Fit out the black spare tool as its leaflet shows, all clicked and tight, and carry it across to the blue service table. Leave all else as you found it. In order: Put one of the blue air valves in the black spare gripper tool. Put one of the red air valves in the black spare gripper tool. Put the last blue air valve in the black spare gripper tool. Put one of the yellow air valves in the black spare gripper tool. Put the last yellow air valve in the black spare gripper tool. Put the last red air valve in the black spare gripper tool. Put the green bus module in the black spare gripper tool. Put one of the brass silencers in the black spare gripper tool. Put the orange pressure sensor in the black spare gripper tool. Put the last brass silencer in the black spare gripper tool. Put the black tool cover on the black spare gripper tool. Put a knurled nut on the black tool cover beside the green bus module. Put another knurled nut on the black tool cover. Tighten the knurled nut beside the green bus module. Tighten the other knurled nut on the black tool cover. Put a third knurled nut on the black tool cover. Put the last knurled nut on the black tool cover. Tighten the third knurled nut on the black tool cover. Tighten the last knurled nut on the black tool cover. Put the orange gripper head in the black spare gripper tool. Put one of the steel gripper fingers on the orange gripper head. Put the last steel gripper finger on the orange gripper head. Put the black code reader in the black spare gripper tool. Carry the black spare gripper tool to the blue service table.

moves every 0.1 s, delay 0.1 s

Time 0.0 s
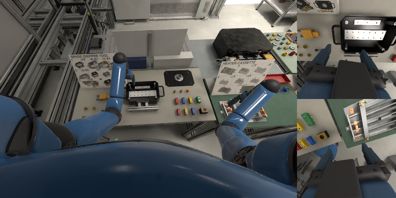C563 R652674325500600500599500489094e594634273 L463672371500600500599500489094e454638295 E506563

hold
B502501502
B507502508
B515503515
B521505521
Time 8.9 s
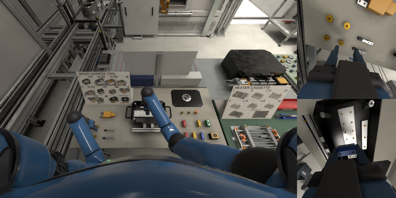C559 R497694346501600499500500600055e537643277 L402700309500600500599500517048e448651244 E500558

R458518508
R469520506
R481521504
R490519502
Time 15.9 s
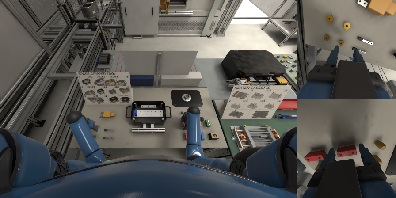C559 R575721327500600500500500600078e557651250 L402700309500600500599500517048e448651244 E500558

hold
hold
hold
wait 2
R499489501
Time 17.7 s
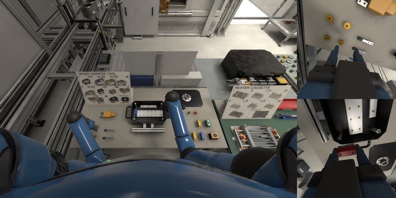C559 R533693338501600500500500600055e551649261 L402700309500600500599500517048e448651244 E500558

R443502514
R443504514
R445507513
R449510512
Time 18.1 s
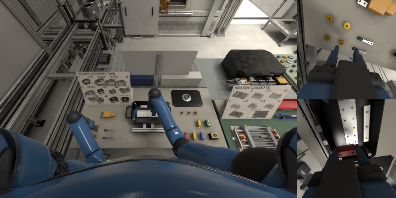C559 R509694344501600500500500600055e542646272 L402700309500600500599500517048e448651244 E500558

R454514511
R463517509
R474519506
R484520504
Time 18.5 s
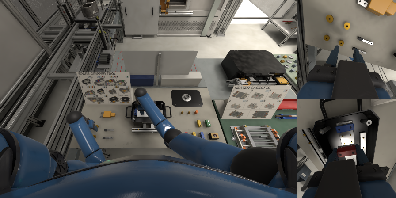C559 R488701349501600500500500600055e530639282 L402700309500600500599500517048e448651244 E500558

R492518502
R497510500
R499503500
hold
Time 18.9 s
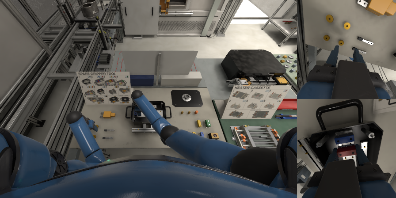C559 R484707349500600500500500600055e529637283 L402700309500600500599500517048e448651244 E500558

hold
R500504500
R500508500
R500508500
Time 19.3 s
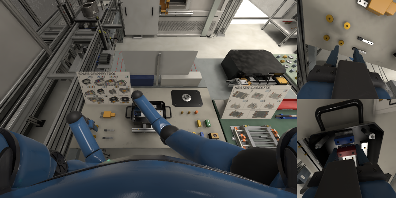C559 R484709350500600500500500600055e528637284 L402700309500600500599500517048e448651244 E500558

R500506500
R500506500
R500508500
R501512500
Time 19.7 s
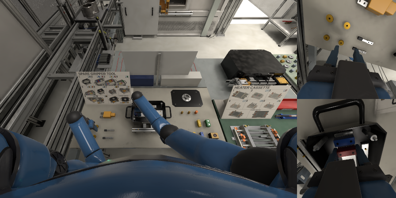C558 R484711351500600501501499600055e527637286 L402699310500600500599500517048e447651245 E500558

R501515500
R501519500
R500515500499500500500
hold
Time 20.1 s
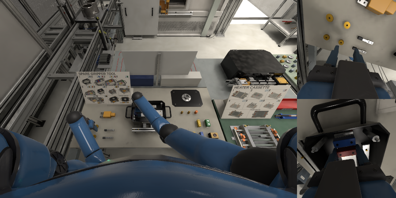C558 R484712351500600500500500600055e527636286 L402700310500600500599500517048e447651245 E500558

hold
hold
R500510500499500500513
R500506500
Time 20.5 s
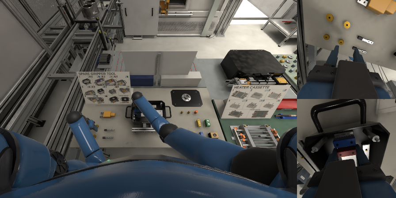C558 R484712351500600500500500600055e527636287 L402699310500600500599500517048e447651246 E500558

R500505500
hold
R500500500500500500500
hold
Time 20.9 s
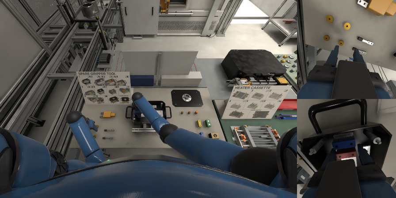C559 R484714349500600500500500600068e528636285 L402700309500600500599500517048e448651244 E500558

hold
hold
hold
hold
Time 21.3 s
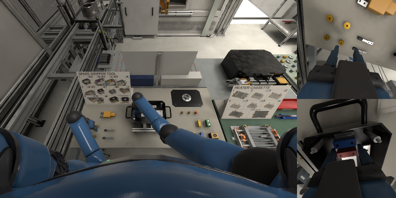C559 R484713350500600500500500600068e528637285 L402699309500600500599500517048e448651245 E500558

hold
hold
R501489499
R503476499500500500510
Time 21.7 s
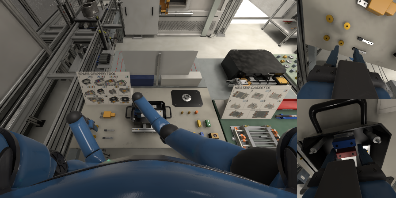C559 R484713349500600500500500600068e528636285 L402700309500600500599500517048e448651244 E500558

R511468496
R520467492
R535476486
R549488482
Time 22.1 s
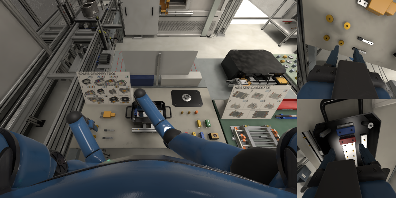C559 R491699347500600500500500600078e532640280 L402700309500600500599500517048e448651244 E500558

R556496479
R557499478
R556500478
R556501479
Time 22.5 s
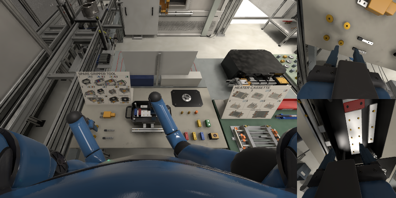C559 R514697338500600500500500600078e545648267 L402700309500600500599500517048e448651244 E500558

R556501479
R556501479
R556501478
R557501478
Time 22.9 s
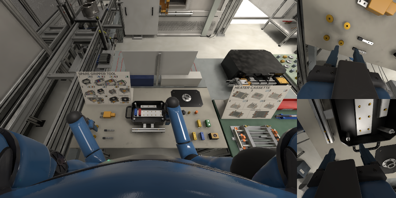C559 R539697328499600500500500600078e554651252 L402700309500600500599500517048e448651244 E500558

R557500478
R556500479
R556502479
R557503478
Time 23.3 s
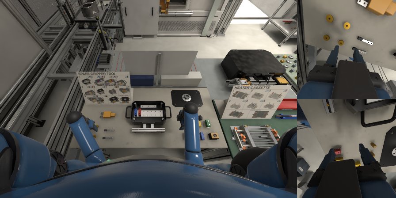C559 R563697319499600500500500600078e555651241 L402700309500600500599500517048e448651244 E500558

R556504479
R556506479
R553509480
R548512482
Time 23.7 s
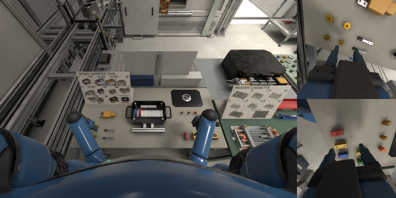C559 R590700308499600500500500600078e552651239 L402700309500600500599500517048e448651244 E500558

R539515485
R530518489
R520519493
R511518496
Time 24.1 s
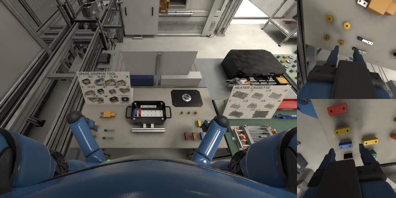C559 R603706303499600500500500600078e553651241 L402700309500600500599500517048e448651244 E500558

R505511498
hold
hold
hold
R500511499
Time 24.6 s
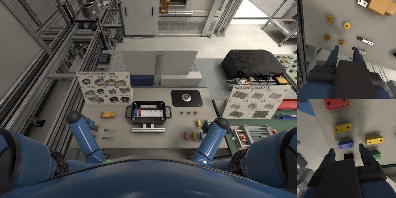C559 R605710303500600500500500600078e553651241 L402700309500600500599500517048e448651244 E500558

R500521499
R500524499
R500521500
R500512500
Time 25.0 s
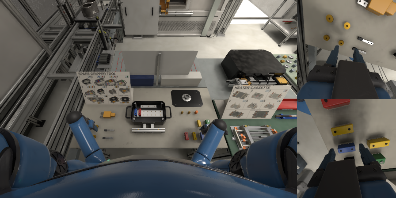C559 R605718302500600500500500600078e553651242 L402700309500600500599500517048e448651244 E500558

hold
R499500499
R499500499500500500464
hold
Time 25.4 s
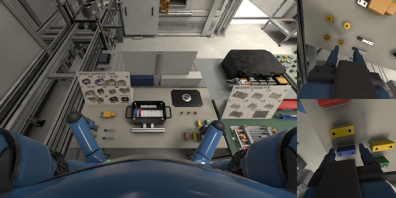C559 R604721302500600500501500600078e553651242 L402700309500600500599500517048e448651244 E500558

hold
hold
hold
hold
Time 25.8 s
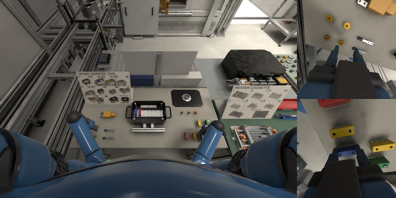C559 R604721302500600500500500600055e553651242 L402700309500600500599500517048e448651244 E500558

hold
hold
R499489500
R497476501
R492466504
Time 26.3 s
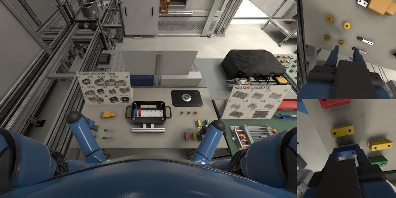C559 R604717302500600500501500600055e553651241 L402700309500600500599500517048e448651244 E500558

R484461507
R472461511
R462465515
R454473519
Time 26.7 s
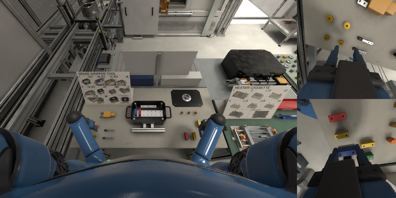C559 R595701307501600500501500600055e552651239 L402700309500600500599500517048e448651244 E500558

R450481521
R448487522
R446492522
R445496522
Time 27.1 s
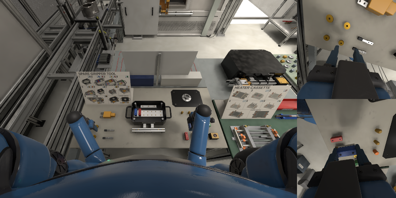C559 R573693316501600500500500600055e554651239 L402700309500600500599500517048e448651244 E500558

R445499523
R445500523
R445500523
R445500523
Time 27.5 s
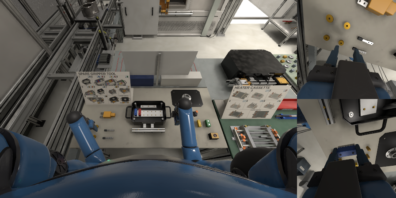C559 R549693326501600500500500600055e555651247 L402700309500600500599500517048e448651244 E500558

R445500523
R445501522
R445502522
R445504523
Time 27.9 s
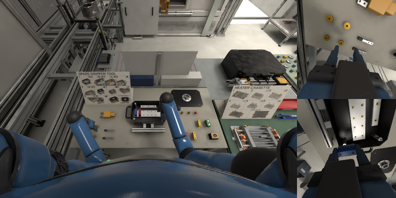C559 R525693336501600500500500600055e551650259 L402700309500600500599500517048e448651244 E500558

R446506523
R450510521
R455514519
R464517515
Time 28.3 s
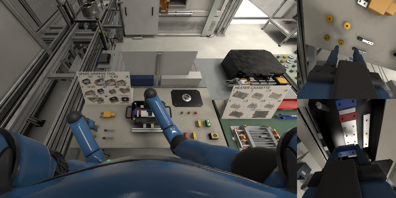C559 R503697345501600499500501600055e541645273 L402700309500600500599500517048e448651244 E500558

R473519511
R484520506
R492518503
R497511501
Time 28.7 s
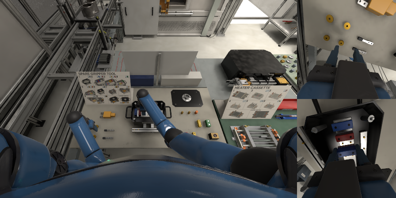C559 R493705349500600499500501600055e534640281 L402700309500600500599500517048e448651244 E500558

hold
R500500500
hold
R500501500
R500504500
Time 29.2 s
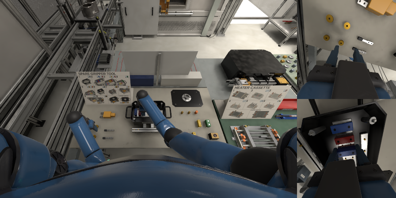C559 R492707349500600500500500600055e533640281 L402700309500600500599500517048e448651244 E500558

R500507500
R500508500
R500507500
R500506500
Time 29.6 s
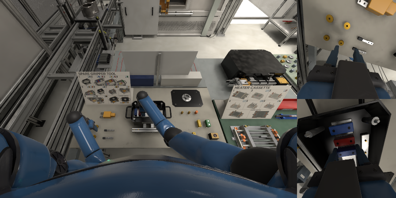C559 R492710349500600500500500600055e533640282 L402700309500600500599500517048e448651244 E500558

R500506500
R500507500
R500510500
R500514500
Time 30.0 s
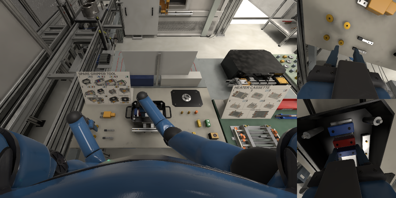C558 R492712350500600500501500600055e532639283 L402700310500600500599500517048e448651245 E500558

R500516500
R500516500
hold
hold
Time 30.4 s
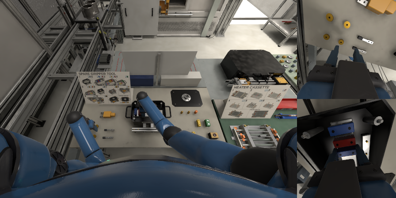C558 R492712351500600500501500600055e531639285 L402699310500600500599500517048e447651246 E500558

R500511500500500500513
R500507500
R500506500
hold
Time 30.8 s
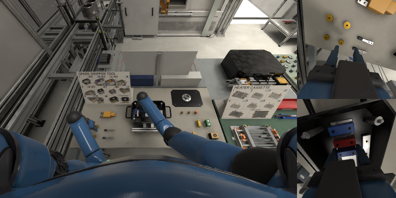C559 R492713349500600500501500600068e532639282 L402700309500600500599500517048e448651244 E500558

R500499500
hold
hold
hold
